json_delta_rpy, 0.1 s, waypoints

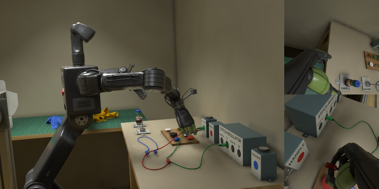R 528 -288 54, 41 16 -90, -17 -95 -24, 1, tips 18 35 106, 19 57 107, 6 45 62, -10 43 55, -22 42 50. L 444 367 192, -24 -83 -51, -88 -3 47, 96, tips 15 12 123, 21 -106 124, 4 -106 125, -13 -107 122, -28 -104 102. Base. Camera -143 -1599 471, 30 94 -14, 95 -31 -5

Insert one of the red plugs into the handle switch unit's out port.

{"right": {"position": {"x": 20.0, "y": 1.9, "z": -19.9}, "rotation": {"roll": 0.4, "pitch": 0.0, "yaw": -1.8}, "grip": 0.00, "thumb": {"thumb_x": 3.4, "thumb_y": 24.2, "thumb_z": -17.0}, "index": {"index_x": 6.1, "index_y": -23.8, "index_z": -18.5}, "middle": {"middle_x": 0.0, "middle_y": -0.7, "middle_z": 0.7}, "ring": {"ring_x": -0.3, "ring_y": -0.3, "ring_z": -0.3}, "little": {"little_x": 0.7, "little_y": -0.8, "little_z": 0.6}}, "left": {"position": {"x": 0.0, "y": -0.2, "z": 0.8}, "rotation": {"roll": 0.0, "pitch": -0.1, "yaw": 0.0}}, "base": {"forward": 0.1, "left": 0.0, "turn_left": 0.0}}
